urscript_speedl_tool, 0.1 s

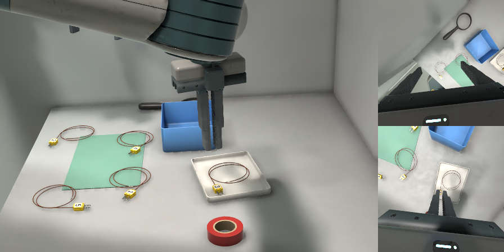R 16 508 1036, 1 100 0, 97 -1 26, 10. L -239 372 1381, 0 100 0, 83 0 -55, 128. Camera 605, -2 41 91, 100 5 0

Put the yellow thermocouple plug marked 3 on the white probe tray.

speedl(in_tool([-0.003, -0.003, -0.065, 0.00, 0.00, 0.00]), a=5) # right
rq_move(235) # right
speedl(in_tool([0.000, 0.000, 0.000, 0.00, 0.00, 0.00]), a=5) # left
rq_move(0) # left
